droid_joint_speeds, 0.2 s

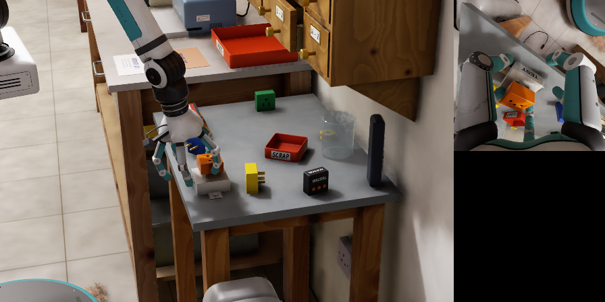R joints 46 39 111 17 22 -123, 441 -360 54, 18 -3 -98, 47 88 6, 96, tips 0 -56 147, 54 -17 147, 33 45 147, -33 46 147, -54 -17 147. Torso joints 724. Base. Camera -78 -1810 872, 35 82 -45, 92 -40 -3

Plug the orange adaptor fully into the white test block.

[0.00, 0.00, 0.00, 0.00, 0.00, 0.00, 0.40, 0.000, 0.000, 0.000, 0.000, 0.000, 0.000, 0.000, 0.000, 0.000, 0.000, -0.006, 0.001, 0.000, 0.000, 0.000, 0.000, 0.000, 0.000, 0.00]
